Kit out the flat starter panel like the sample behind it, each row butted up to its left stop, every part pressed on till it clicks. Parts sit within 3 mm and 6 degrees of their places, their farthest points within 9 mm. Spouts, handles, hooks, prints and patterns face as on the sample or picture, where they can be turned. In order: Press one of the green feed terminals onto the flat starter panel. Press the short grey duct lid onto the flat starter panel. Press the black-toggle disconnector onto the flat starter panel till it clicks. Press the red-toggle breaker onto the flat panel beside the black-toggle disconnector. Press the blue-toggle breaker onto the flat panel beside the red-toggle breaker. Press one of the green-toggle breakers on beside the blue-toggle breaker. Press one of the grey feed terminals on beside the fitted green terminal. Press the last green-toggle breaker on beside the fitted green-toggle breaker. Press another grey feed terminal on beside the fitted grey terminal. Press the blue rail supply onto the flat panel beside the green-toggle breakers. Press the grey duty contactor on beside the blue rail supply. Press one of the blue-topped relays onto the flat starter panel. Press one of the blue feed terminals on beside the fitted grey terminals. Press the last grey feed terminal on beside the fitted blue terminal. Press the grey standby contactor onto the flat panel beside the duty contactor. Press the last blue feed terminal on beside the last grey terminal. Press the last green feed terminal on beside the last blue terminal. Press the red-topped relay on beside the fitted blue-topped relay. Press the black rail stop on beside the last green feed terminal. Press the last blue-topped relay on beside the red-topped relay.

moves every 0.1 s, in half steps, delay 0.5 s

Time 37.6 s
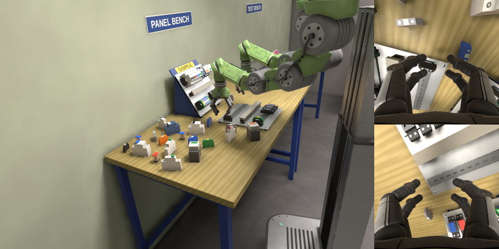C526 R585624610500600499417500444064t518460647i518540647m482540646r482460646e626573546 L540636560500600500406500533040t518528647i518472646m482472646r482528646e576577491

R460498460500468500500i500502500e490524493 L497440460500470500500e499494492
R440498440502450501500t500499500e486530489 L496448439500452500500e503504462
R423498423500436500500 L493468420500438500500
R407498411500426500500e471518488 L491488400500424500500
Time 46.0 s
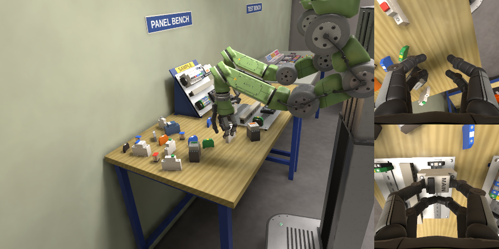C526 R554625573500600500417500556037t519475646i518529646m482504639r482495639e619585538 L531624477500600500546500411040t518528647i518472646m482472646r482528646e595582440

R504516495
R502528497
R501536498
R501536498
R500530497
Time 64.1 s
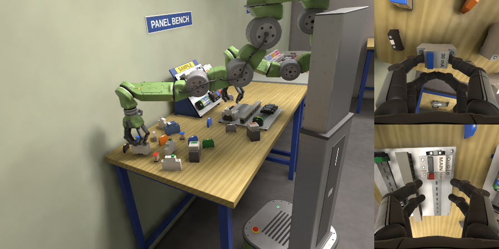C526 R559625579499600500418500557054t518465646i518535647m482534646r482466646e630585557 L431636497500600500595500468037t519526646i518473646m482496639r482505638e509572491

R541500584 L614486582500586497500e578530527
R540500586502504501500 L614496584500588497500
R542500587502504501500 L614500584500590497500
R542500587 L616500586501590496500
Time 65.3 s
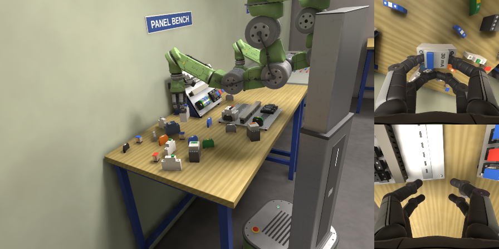C526 R580624626500600499422500563054t518465646i518535647m482534646r482466646e630581570 L487614538499600499474499403037t519526646i518473646m482495639r482504639e549576500

R530498560 L623500573501590496500
R525498547503502500500 L625500570500588497500
R517498533 L626500566501590498500
R511498521 L624498564501588498500
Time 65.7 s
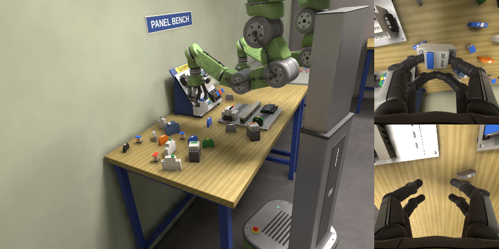C526 R589624644500600499424500565054t518465646i518535647m482534646r482466646e629579579 L510614556499600499423499436037t519526646i518473646m482495639r482504639e559578501

R507498510500502500500 L614498559500580497500
R502498504e498500506 L600498554500570497500e517492533
L575500537501552498500e513492525
L552500524501536498500e509494517
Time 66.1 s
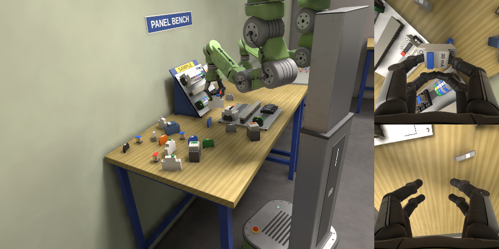C526 R594624656500600499425500566054t518465646i518535647m482534646r482466646e629577588 L535614571499600499400499494037t519526646i518473646m482495639r482504639e564579504

Re499502502 L529502512501520498500e506498509
L510504503501510498500e502500504
hold
L500500497
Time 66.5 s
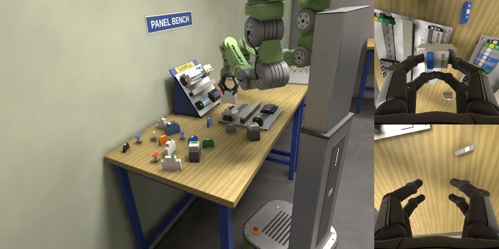C526 R595625658500600499426500567054t518465646i518535647m482534646r482466646e629577590 L557615582499600499411500545037t519526646i518473646m482495639r482504639e569578510

hold
hold
hold
hold
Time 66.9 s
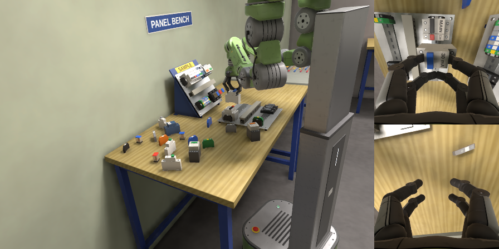C526 R595624658500600499426500567054t518465646i518535647m482534646r482466646e629577591 L562615585500600500418500557037t519526646i518473646m482495639r482504639e570578513

hold
R499496494 L499498494
hold
R501498496 L498498496
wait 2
L502500494
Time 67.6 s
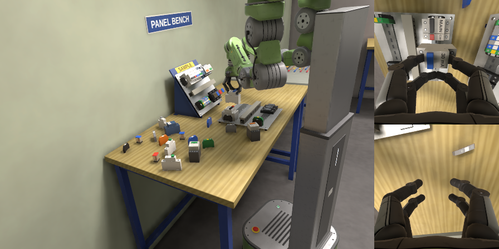C526 R595624658500600499426500567054t518465646i518535647m482534646r482466646e629577591 L562616585500600500418500557037t519526646i518473646m482495639r482504639e570578512

L503504492t500455474i500560455m500535472r500466473
Re499494502 L502522494
L501542496e499522494
L501554496e501524488
L500556497
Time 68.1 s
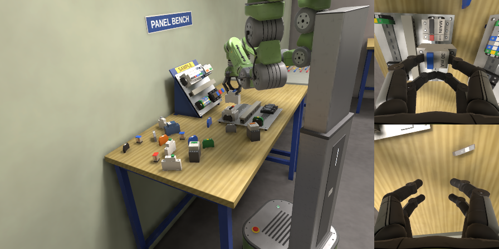C526 R595624658500600499426500567054t518465646i518535647m482534646r482466646e629577590 L562616585500600500418500557037t519526646i518473646m482495639r482504639e570578512

L500558497
L500554497
L499540494
L498524493
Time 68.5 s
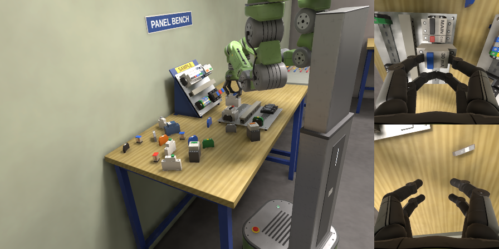C526 R595624658500600499426500567054t518465646i518535647m482534646r482466646e629577590 L562622584500600500417500557037t519526646i518473646m482496639r482505639e570581511

L498520493
L499522494
L501526496
L501534496
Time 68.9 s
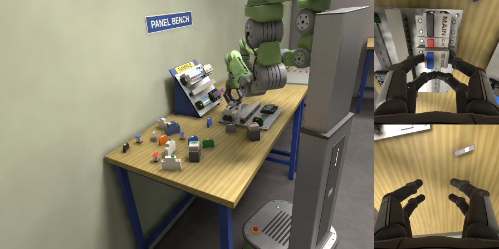C526 R595624658500600499426500567054t518465646i518535647m482534646r482466646e629577590 L562634584500600499418500557037t519526646i518473646m482496639r482505639e571587509

R497500500 L499536494t499455473i500560458
L499534494
hold
hold
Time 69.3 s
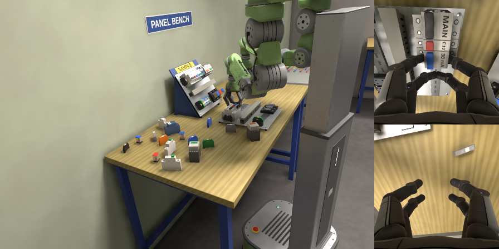C526 R596624658500600499426500567054t518465646i518535647m482534646r482466646e629577590 L562637584500600500418500557037t519525645i518472646m482496639r482505639e571589509

L503514492501500498500t500466484i500551475m500528481r500473481
L503500492t500488497i500520496m500511495r500489495
L503496492t500501500i500500501m500501500r500500501
Li500499500m500500499r500501500
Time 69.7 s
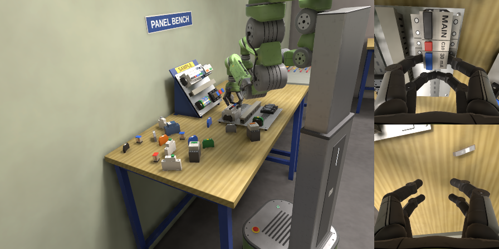C526 R595624657500600500426500567054t518465646i518535647m482534646r482466646e629577590 L561637584499600500417500556037t518524644i518470644m482496639r482505639e571589509

Lt500501499m500499499r500501499
L502496494t500501499i500499499m500499499r500501499
L501486496t500504500i500495500m500492501r500508501
L498472496t500512501i500488501m500477505r500523505
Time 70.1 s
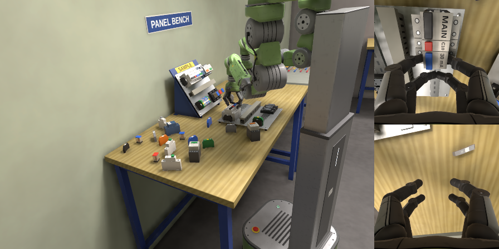C526 R595625658500600499426500567054t518465646i518535647m482534646r482466646e629577590 L561637584500600499417500556039t518525645i518470645m482495640r482505640e571589509

L484458491500498500500t500520502i500483502m500469506r500531506
L471452483t500514501m500473504r500527504
L447466470500494500500t500504501i500494501m500483502r500517502
L426486456500492500500t500498500i500500499
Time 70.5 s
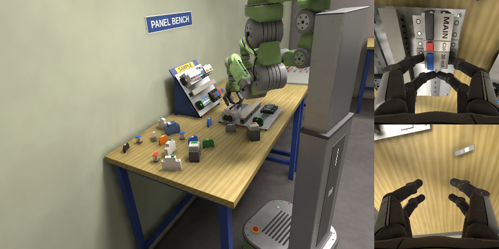C526 R595624658500600499426500567054t518465646i518535647m482534646r482466646e629577590 L561637584500600500417500556045t518529645i518468645m482492640r482508640e571589508

L404498445500490500500i500503500m500496500r500504500
L392498438500490500500i500504500m500498500
L384500434499488502500
L382500433499488502500
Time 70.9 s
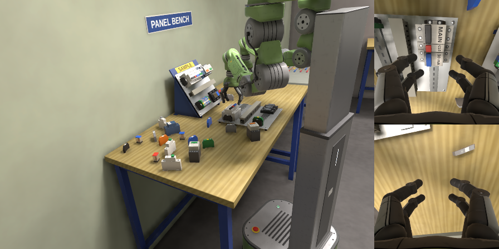C526 R595624658500600499426500567054t518465646i518535647m482534646r482466646e629577590 L557628582500600500417500555079t518546646i518452647m482462646r482538646e570585508

L384500432499488502500
L387498427499488502500
L394500414499488502500
L403500406499488502500
